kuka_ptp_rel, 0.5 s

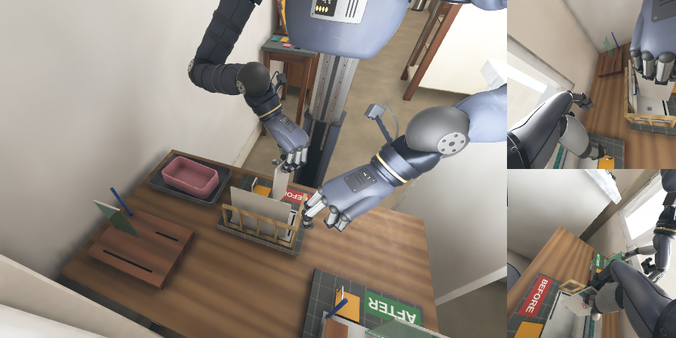R joints 28 25 -53 118 51 -73 -23, 375 17 1062, 8 2 -100, 7 100 3, 0, tips 16 37 125, 21 52 126, 4 52 124, -13 50 122, -28 49 109. L joints 89 52 -115 111 64 -31 25, 498 150 1089, 0 0 -100, -68 73 0, 75, tips 15 -2 124, 24 -92 125, 7 -91 126, -10 -41 66, -21 -39 59. Torso joints 924. Base. Camera 784 135 1487, -60 -33 -73, -47 88 -1

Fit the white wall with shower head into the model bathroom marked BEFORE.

R: PTP_REL {A1 4.62, A2 -6.05, A3 -5.21, A4 -13.86, A5 8.67, A6 2.55, A7 -19.24}
R: GRIP(0.0)
L: PTP_REL {A1 -0.01, A2 0.01, A3 0.05, A4 0.13, A5 -0.19, A6 -0.11, A7 0.20}
